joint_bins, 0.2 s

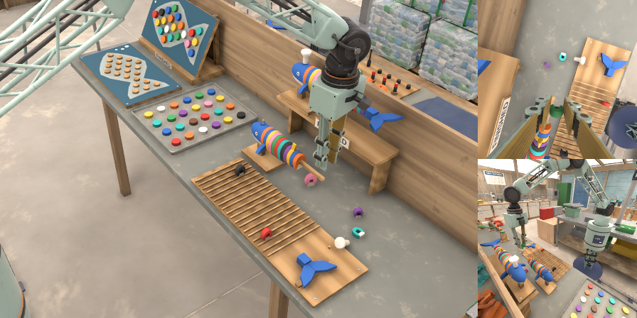R joints 46 52 71 0 57 63, 690 -688 183, 0 2 -100, -94 33 1, 29. Torso joints 187. Base. Camera -346 -917 1027, 70 33 -63, 43 -90 0

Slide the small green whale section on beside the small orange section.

132 137 125 129 120 144 29 128 128 128 128
